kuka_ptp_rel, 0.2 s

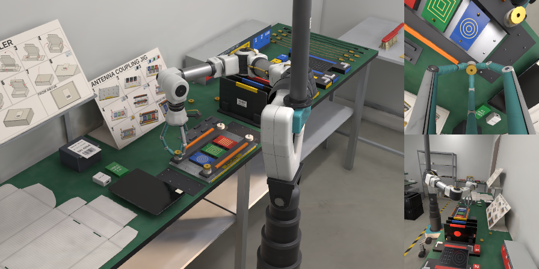R joints 74 47 -77 106 -102 93 154, 473 -146 51, 0 0 -100, 12 99 0, 23, tips 0 -18 199, 15 9 199, -15 9 199. Torso joints 339. Base. Camera -358 1534 1368, 33 -77 -55, -92 -40 0

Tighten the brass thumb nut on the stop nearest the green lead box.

PTP_REL {A1 0.76, A2 0.11, A3 -1.12, A4 -0.04, A5 0.33, A6 -0.68, A7 -25.03}
GRIP(25.1)
SET_thumb({thumb_x 0.0, thumb_y -1.1, thumb_z -1.0})
SET_index({index_x 1.5, index_y 1.5, index_z 0.1})
SET_middle({middle_x -2.3, middle_y 1.5, middle_z 0.3})
